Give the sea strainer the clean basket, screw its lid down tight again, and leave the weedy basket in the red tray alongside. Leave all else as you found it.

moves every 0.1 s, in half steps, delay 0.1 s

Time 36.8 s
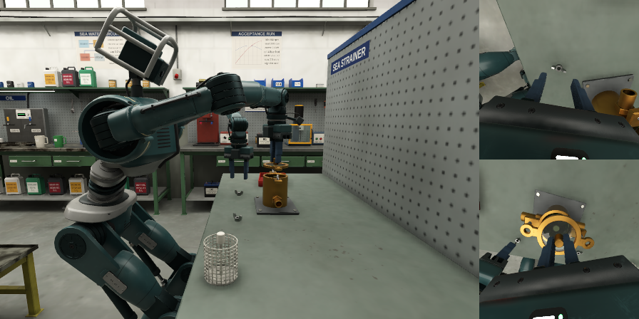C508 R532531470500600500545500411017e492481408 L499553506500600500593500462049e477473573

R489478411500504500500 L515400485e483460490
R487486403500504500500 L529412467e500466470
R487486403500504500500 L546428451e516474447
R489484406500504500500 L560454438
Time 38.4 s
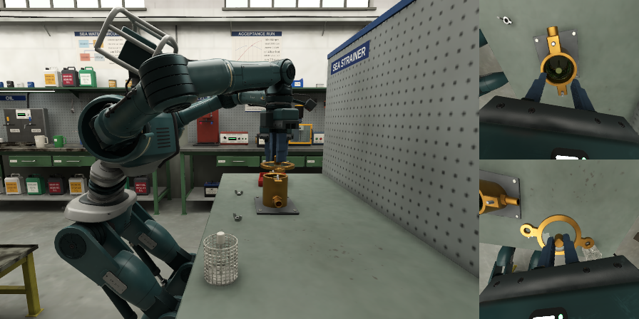C508 R525522415500600500540500408017e470480365 L531533472499600500593501462049e489472533

hold
L500512500499500498482
L498526501
L497542499
L497552499
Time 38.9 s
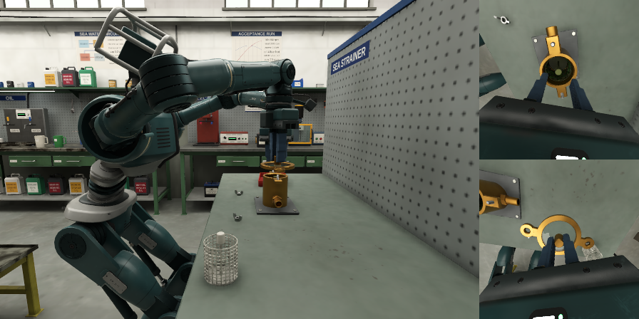C508 R525522415500600500540500408017e470480365 L531536472500600500593500462040e489473534

L500548500
L500540500
L500532500
L498526501
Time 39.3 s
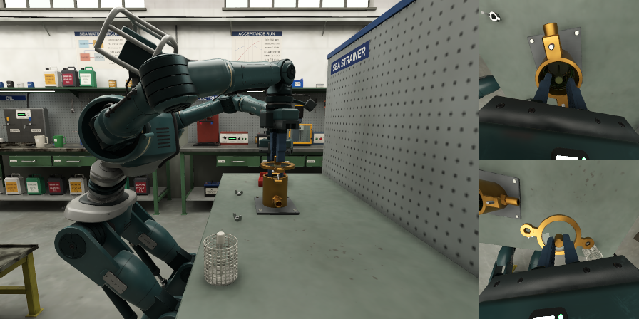C508 R525522415500600500540500408017e470480365 L531546472500600499593500462031e491478534

L498514501
hold
hold
L500498500500500500476
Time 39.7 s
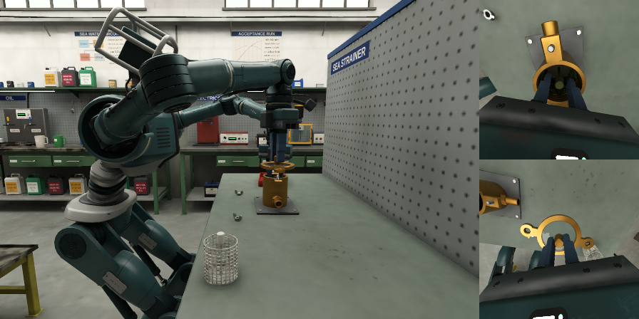C508 R525522415500600500540500408017e470480365 L531550472500600499593500462031e491479534

hold
hold
hold
L500498500
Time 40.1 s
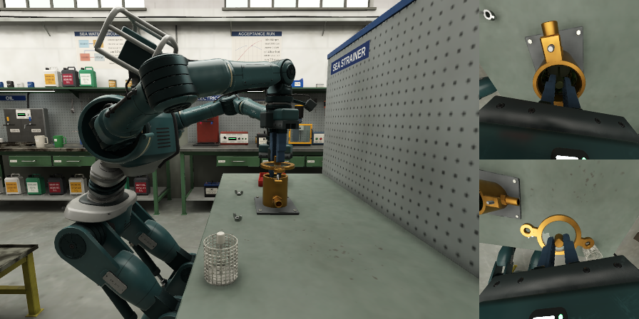C508 R525522415500600500540500408017e470480365 L531550472500600499593500462015e491479534

L500486500
L500470500
L500446500
L499428498
L499424498e486462493
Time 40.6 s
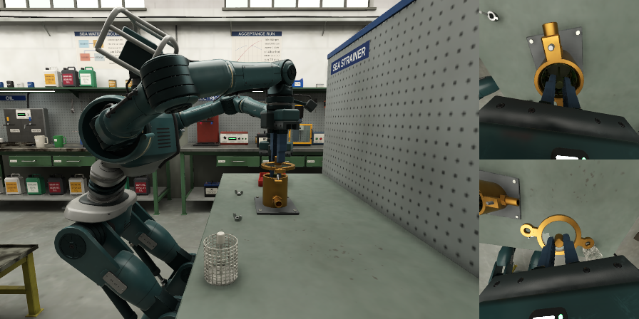C508 R525522415500600500540500408017e470481365 L531546472500600500593500462015e491478534

L499414498
L499414498500504500500
L500418500499510498500
L498414501499516498500
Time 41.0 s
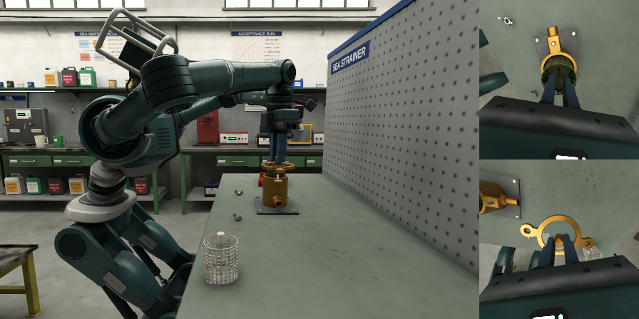C508 R525522415500600500540500408017e470481365 L531531472499600500592501461015e488471533

L500406509499518498500
L500428539500522500500
L506456572501526502500
L508478593501528502500
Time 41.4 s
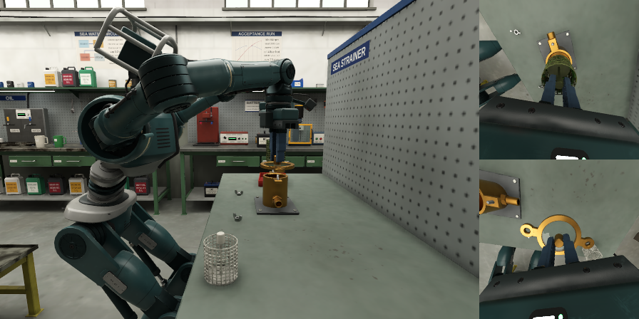C508 R525522415500600500540500408017e470481365 L531512475501600500586499448015e485465535

L507494600503530501500e489502579
L507500604503532501500e487508580
L508502606501532502500e483510575
L509502603501532502500e479512571
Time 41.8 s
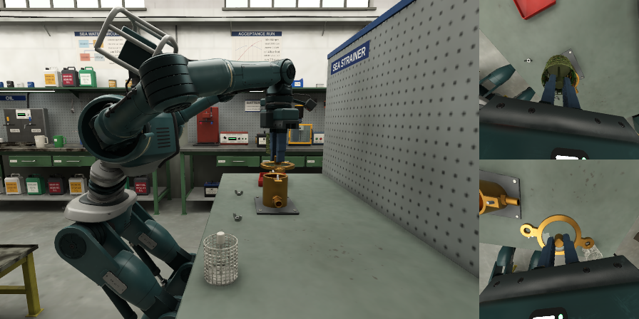C508 R525522415500600500540500408017e470480365 L533509497501600500571500430015e482465551

L508500602500532500500e479512566
L506498602501532502500e477514563
L507500604503532501500e477516556
L509506603502530499500e476520554
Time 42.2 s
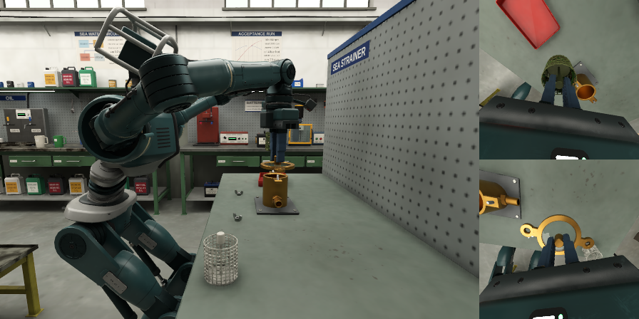C508 R525522415500600500540500408017e470480365 L535509520500600500552500415015e478468567

L508516602500530500500e476520550
L507532595501528502500e479526546
L507552584503526501500e480534544
L505572566502524499500e485540540
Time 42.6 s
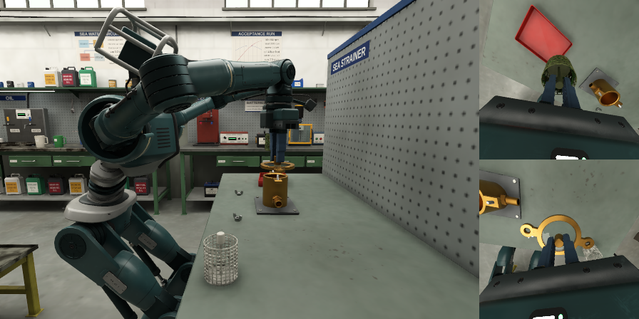C508 R525522415500600500540500408017e470480365 L537513542500600500531500405015e473473578

L504584549500520500500e488538532
L501584528500512500500e495534522
L499576513e499530513
L500556504500502500500e502520505
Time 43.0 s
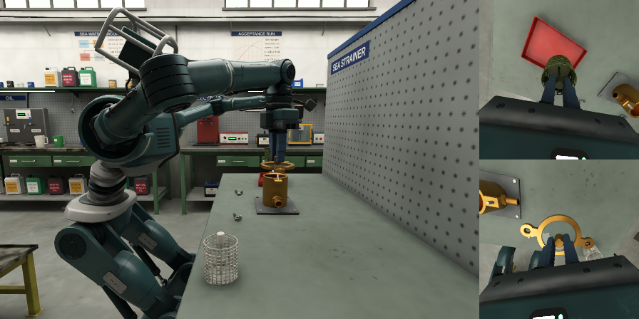C508 R525522415500600500540500408017e470480365 L539531553500600500517500402015e470481585

L500536500e502514504
L499516498e501506502
Le500502500
hold
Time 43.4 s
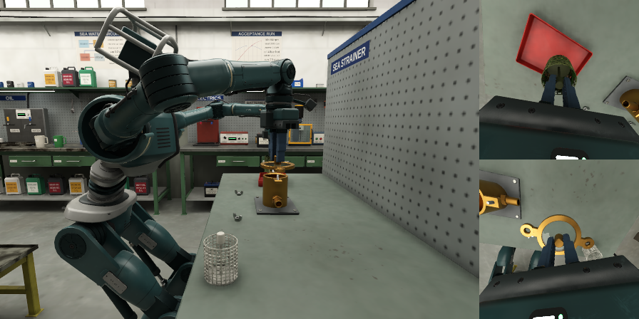C508 R525522415500600500540500408017e470480365 L539540554500600500516500401015e470484586

hold
L498510501
L498526501
L501542502
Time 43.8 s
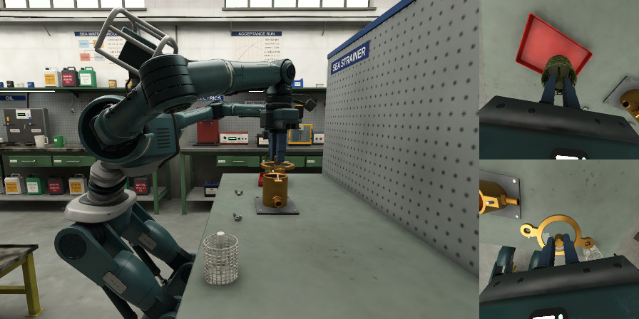C508 R525522415500600500540500408017e470481365 L539541554500600500517500401015e470485586

L501550502
L498544501
L499532498e504512500
L499524498e504504498
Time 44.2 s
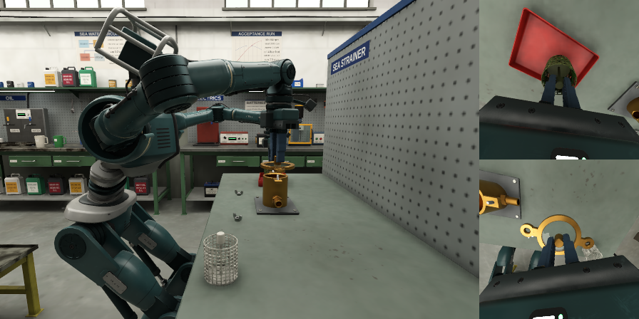C508 R525522415500600500540500408017e470481365 L539551554500600500517500401015e471489587

L500516500e504504498
L500508500e502504499
Le502502499
hold
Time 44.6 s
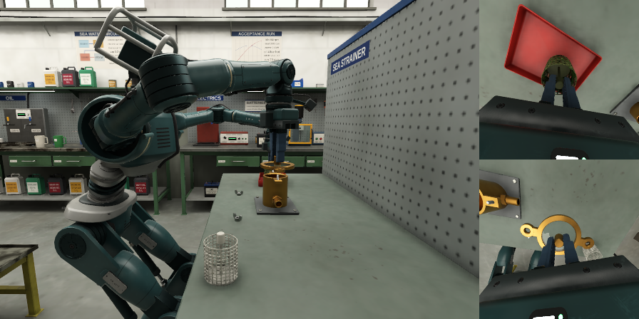C508 R525522415500600500540500408017e470481365 L539554554500600500517500401015e471490587

hold
L500490500
hold
hold
hold
